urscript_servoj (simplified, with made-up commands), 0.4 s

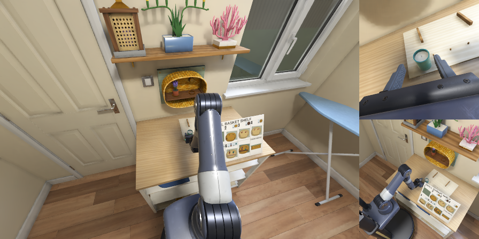R joints 12 61 106 -4 -48 2, 593 -102 89, 86 -13 -50, -15 -99 -1, 66. Torso joints 579. Base. Head -14 43. Camera 22 133 810, 71 -18 -68, -25 -97 0
servoj([0.2123, 1.0698, 1.8519, -0.0735, -0.8313, 0.0300])
rq_move(101)
set_torso([0.579])
set_base([0.000, 0.000, 0.0000])
set_head([-0.2502, 0.7455])

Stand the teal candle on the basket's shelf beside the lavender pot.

servoj([0.2032, 1.0973, 1.8614, -0.0287, -0.8698, 0.0036])
set_head([-0.2524, 0.7458])
